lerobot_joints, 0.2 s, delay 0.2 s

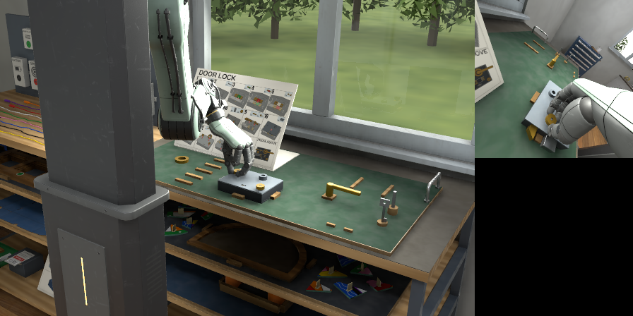R joints -28 18 75 -34 -110 113, 537 114 64, -1 -1 -100, -3 -100 1, 14, tips 13 39 148, 31 74 150, 8 69 149, -13 52 68. Torso joints 824. Base. Camera -800 -758 735, 78 51 -37, 55 -83 1
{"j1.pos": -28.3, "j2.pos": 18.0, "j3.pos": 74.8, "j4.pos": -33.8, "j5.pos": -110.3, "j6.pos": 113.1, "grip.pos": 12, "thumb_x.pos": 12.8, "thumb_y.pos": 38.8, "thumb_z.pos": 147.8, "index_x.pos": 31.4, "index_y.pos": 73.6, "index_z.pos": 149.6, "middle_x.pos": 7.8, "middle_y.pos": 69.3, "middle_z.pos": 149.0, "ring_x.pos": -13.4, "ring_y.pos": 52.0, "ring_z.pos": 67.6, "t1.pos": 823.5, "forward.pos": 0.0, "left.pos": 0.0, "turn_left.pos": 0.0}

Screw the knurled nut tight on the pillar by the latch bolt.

{"j1.pos": -28.5, "j2.pos": 17.0, "j3.pos": 76.2, "j4.pos": -34.9, "j5.pos": -108.1, "j6.pos": 109.0, "grip.pos": 15, "thumb_x.pos": 13.0, "thumb_y.pos": 35.8, "thumb_z.pos": 147.9, "index_x.pos": 31.4, "index_y.pos": 76.8, "index_z.pos": 149.7, "middle_x.pos": 7.6, "middle_y.pos": 72.6, "middle_z.pos": 149.0, "ring_x.pos": -13.4, "ring_y.pos": 52.0, "ring_z.pos": 67.6, "t1.pos": 823.5, "forward.pos": 0.0, "left.pos": 0.0, "turn_left.pos": 0.0}
